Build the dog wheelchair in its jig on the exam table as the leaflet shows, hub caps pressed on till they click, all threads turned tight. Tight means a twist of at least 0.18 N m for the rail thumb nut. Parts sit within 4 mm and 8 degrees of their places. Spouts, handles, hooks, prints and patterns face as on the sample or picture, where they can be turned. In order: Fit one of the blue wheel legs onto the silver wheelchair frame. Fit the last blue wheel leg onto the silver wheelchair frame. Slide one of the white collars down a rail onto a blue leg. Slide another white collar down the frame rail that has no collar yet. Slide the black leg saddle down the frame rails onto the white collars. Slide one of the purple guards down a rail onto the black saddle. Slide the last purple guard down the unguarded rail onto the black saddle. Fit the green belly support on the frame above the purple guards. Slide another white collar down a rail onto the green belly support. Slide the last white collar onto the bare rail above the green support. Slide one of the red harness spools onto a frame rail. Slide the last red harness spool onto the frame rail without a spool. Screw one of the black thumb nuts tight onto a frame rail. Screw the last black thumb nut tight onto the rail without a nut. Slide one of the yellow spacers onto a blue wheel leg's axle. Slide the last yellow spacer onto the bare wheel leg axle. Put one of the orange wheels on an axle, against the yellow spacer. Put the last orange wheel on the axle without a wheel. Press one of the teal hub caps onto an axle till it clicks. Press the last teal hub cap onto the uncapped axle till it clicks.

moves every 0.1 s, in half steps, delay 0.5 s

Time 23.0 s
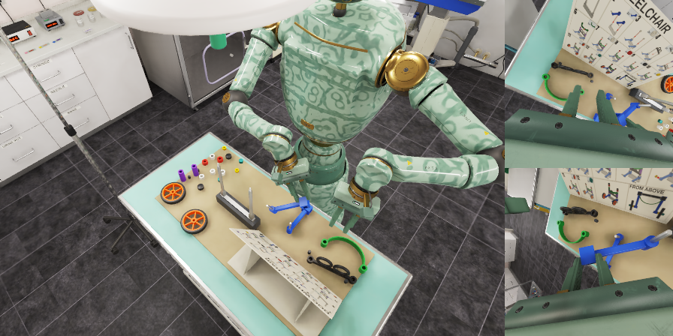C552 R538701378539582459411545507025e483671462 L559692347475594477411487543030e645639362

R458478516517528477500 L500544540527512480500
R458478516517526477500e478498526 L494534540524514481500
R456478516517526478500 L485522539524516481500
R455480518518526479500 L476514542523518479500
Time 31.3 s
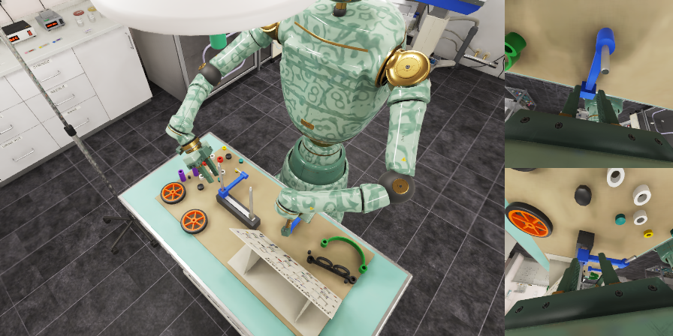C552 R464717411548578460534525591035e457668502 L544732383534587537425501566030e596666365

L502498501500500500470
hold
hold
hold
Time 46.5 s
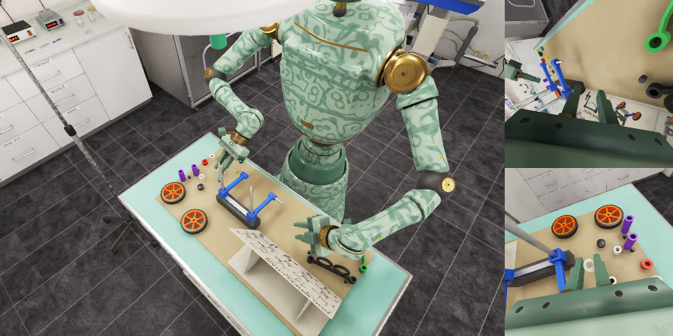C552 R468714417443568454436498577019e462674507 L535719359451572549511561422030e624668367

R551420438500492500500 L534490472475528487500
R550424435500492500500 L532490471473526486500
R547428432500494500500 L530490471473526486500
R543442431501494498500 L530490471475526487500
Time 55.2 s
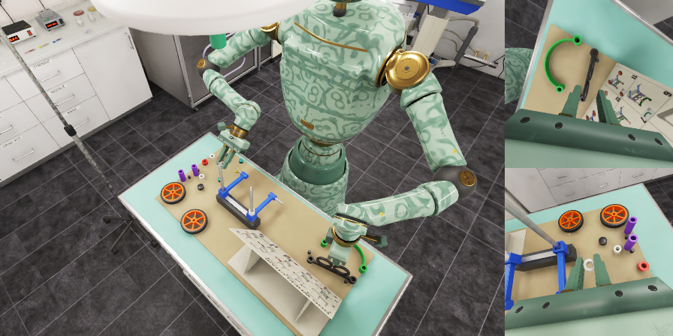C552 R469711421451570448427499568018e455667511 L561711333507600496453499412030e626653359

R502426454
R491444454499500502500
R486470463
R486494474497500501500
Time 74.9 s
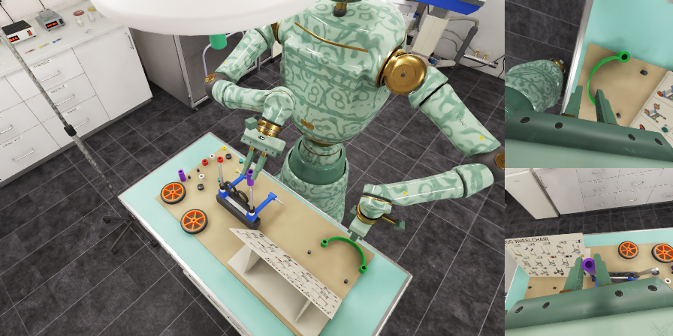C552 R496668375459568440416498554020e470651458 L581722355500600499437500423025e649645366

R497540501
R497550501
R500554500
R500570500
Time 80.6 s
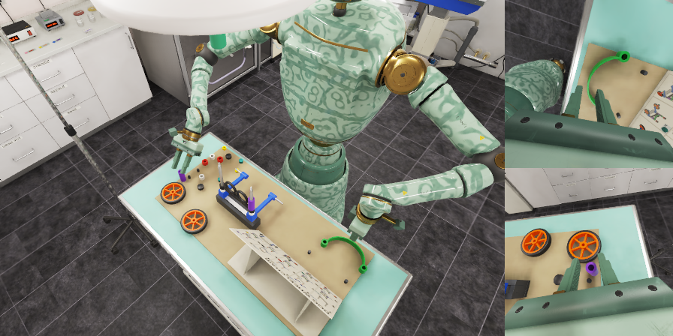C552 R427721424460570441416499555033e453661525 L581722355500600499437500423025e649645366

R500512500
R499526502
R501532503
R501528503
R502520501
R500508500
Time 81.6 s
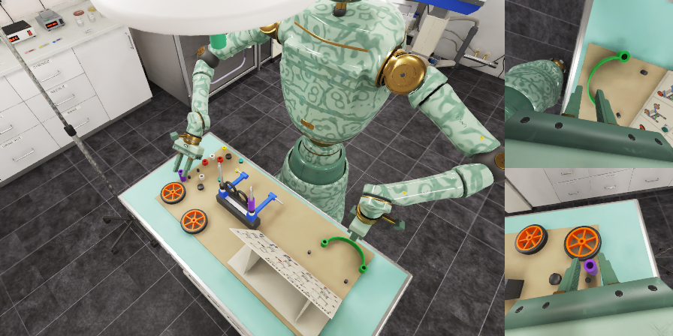C552 R427727424461570441416499555033e454663524 L581722355500600499437500423025e649645366

hold
hold
hold
hold
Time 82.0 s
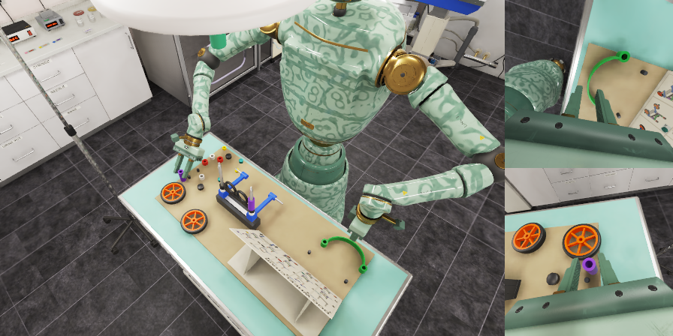C552 R427728424460570441416499555033e455664524 L581722355500600499437500423025e649645366

R502476501
R505452498
R515438488500496500500
R528434481500492500500
R543424469499490502500
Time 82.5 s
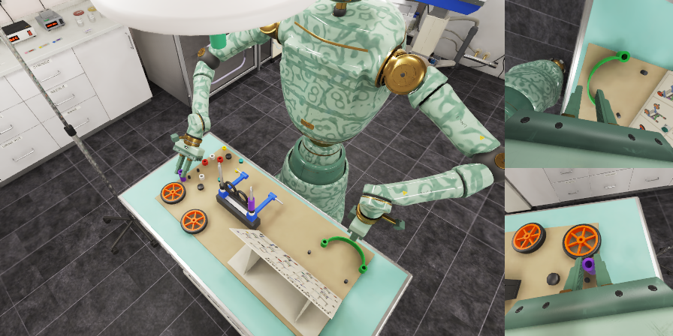C552 R427728424461570441416499555020e455664524 L581722355500600499437500423025e649645366

R554420463497488501500
R560418458498486499500
R560418458500486500500
R558416459499486502500e492490465
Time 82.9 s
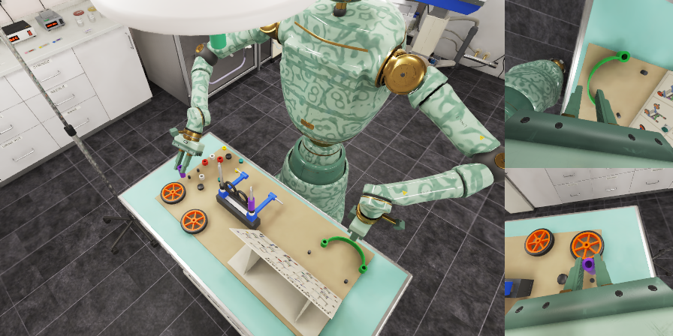C552 R429718422461570440415499553020e453661525 L581722355500600499437500423025e649645366

R557416461499486502500
R556414463498486499500
R556412463498486499500
R559414466500486500500
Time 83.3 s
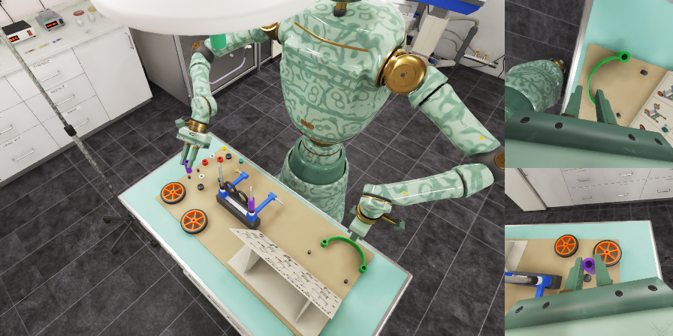C552 R440702414467570436411499545020e450657522 L581722355500600499437500423025e649645366

R562420470500486500500
R565436473500486500500
R565458479500486500500
R552484487500490500500
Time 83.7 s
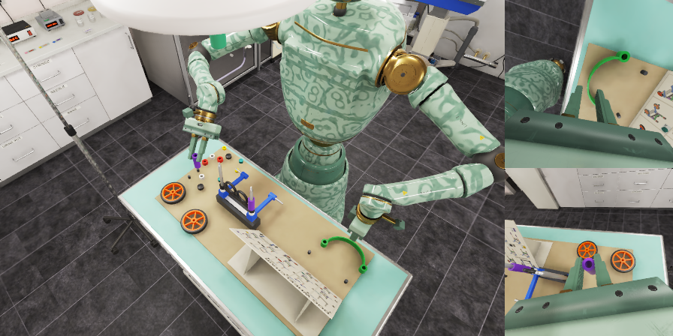C552 R452684406473569433407499536020e448653513 L581722355500600499437500423025e649645366

R534504494500494500500
R516510497
R504506500
hold
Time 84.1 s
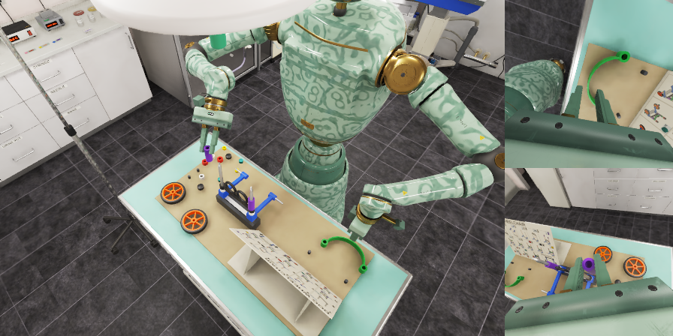C552 R465668399479569430404498527020e446648502 L581722355501600499437500423025e649645366

hold
hold
hold
R499502502
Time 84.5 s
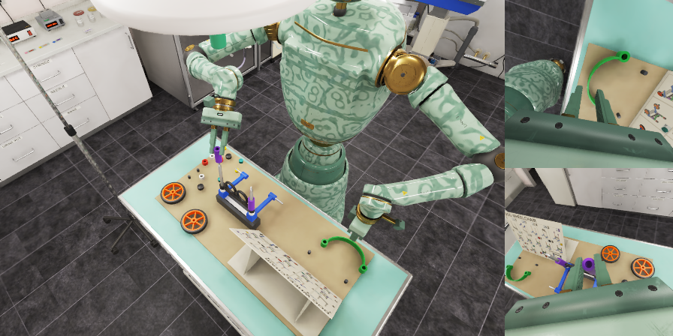C552 R472669398482569430403498523020e447648498 L581722355500600499437500423025e649645366

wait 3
R500518500
R500538500
R500550500
R499556502
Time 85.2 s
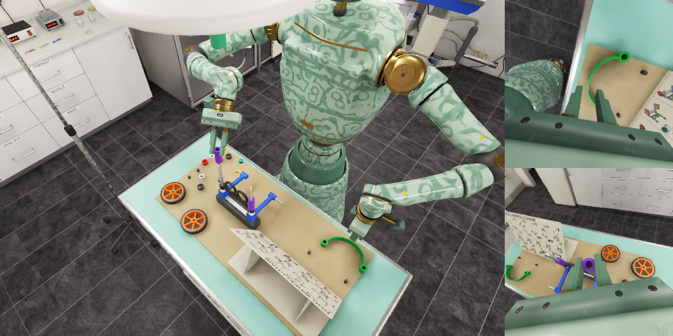C552 R471669398482569430403498523020e447648498 L581722355500600499437500423025e649645366

R499568502
R500580500
R500580500
R500570500
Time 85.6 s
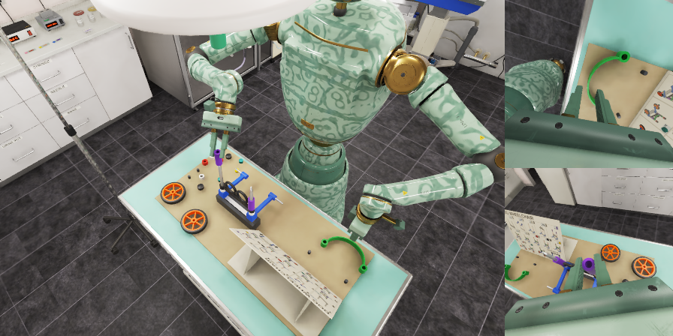C552 R472673398482569430403498523020e448651499 L581722355500600499437500423025e649645366

R500554500
R500540500
R500520500
hold
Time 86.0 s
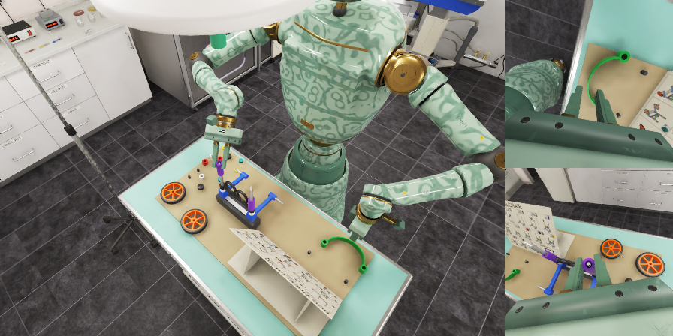C552 R471688398482569430403498523020e451658502 L581722355500600499437500423025e649645366

hold
R501500503502500501510
R499500502500500500506
R500500500
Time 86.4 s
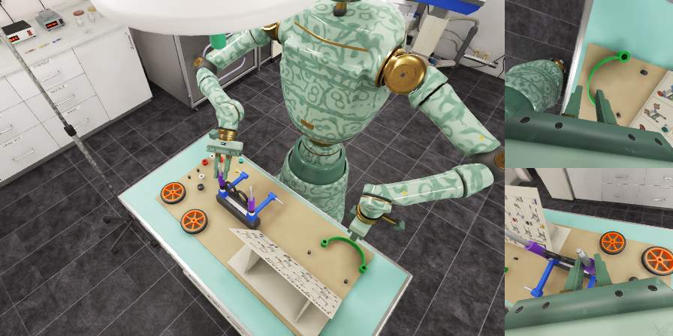C552 R471700398482569430403498523020e454663503 L581722355500600499437500423025e649645366

hold
hold
hold
R506490517 L500514500
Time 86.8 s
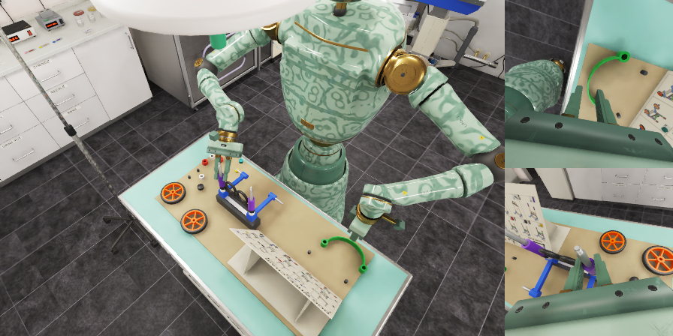C552 R471701398482569430403498523022e454663503 L581722355500600499437500423025e649645366

R508484535502500501500 L502528501
R498486546502502501500 L501532503
R486492548505506498500 L499528502
R464504551510514495500 L500520500
R444516554513520494500e493488542 L500510500
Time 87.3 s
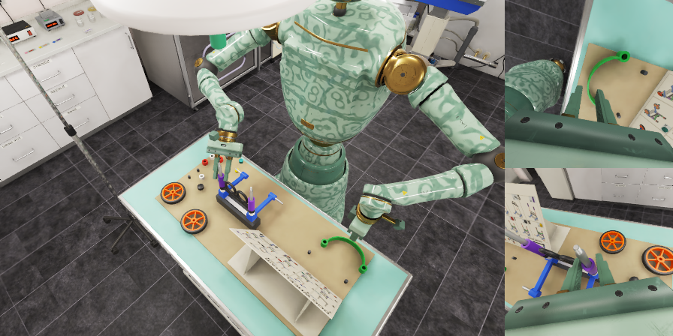C552 R471701398482569430403498523026e454663504 L581722355500600499437500423025e649645366

R430524564515524493500
R423528570518526492500
R421526569518526492500
R426526567518526492500
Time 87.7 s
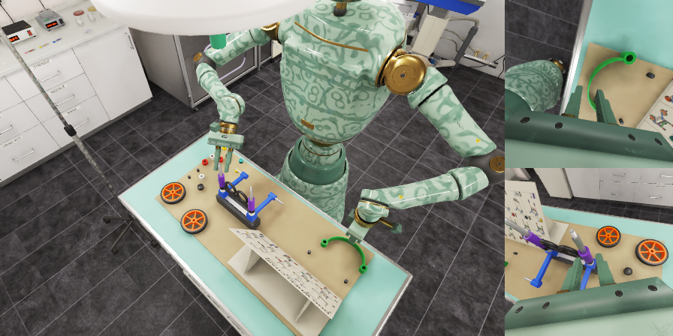C552 R471699406481570431403498525026e452661510 L581728355501600499437500423025e648648367

R441520555515520493500
R460514539510514495500
R480506518
R493502506
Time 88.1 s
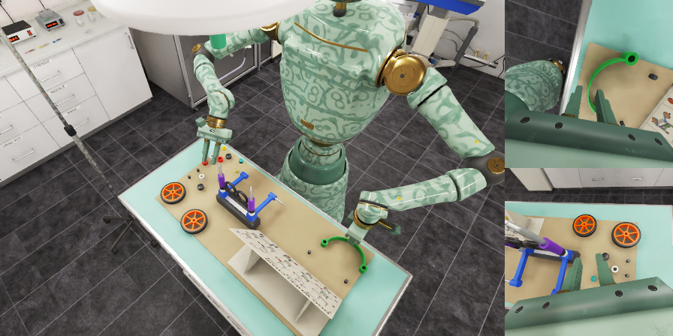C552 R457703420475578443408500540026e450657520 L581729355500600499437500423025e648649367

R499500502502500501500
hold
hold
L501516503
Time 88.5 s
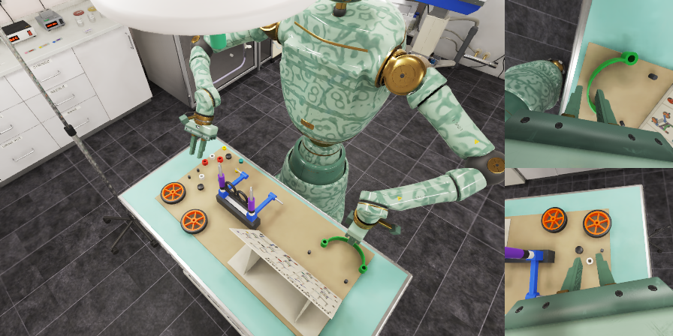C552 R444708431471585456415499553026e449653526 L581729355500600499437500423025e648649367

L502534501
L502540501
L500532500
L499520502
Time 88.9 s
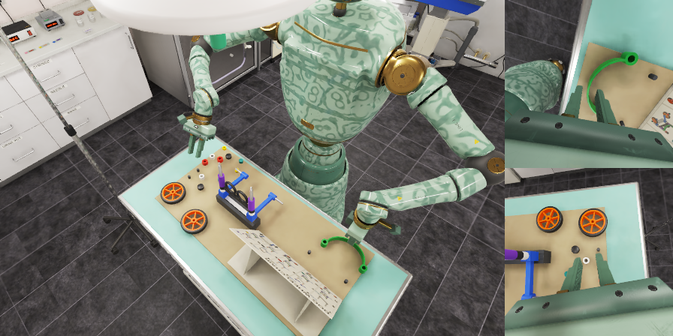C552 R443708432471586457416499554026e449652527 L581729355501600499437500423025e648649367

L500508500
hold
hold
L500500500500500500475
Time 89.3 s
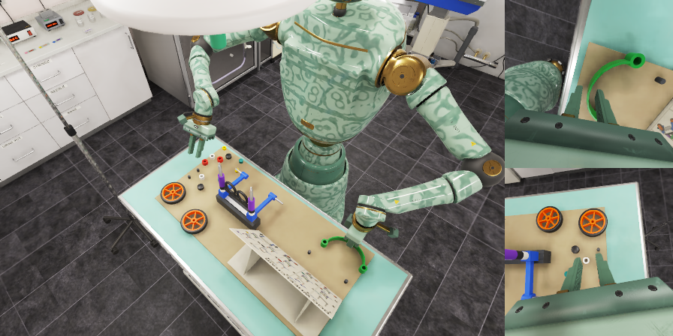C552 R443708432471586457416499554026e449652527 L582735355501600500437500423025e647652368

hold
hold
hold
hold
hold
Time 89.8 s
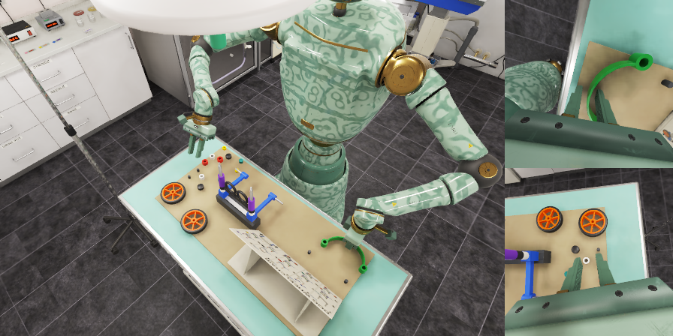C552 R444708432471586457416499554026e449652527 L582738356501600499436500423025e646654368

R508510514495498502500 L499478502
R516522532490494505500 L497456503
R524534550485488507500 L486448510
R529540560481484510500 L470452517
R534544564481484512500 L448452526498502499500
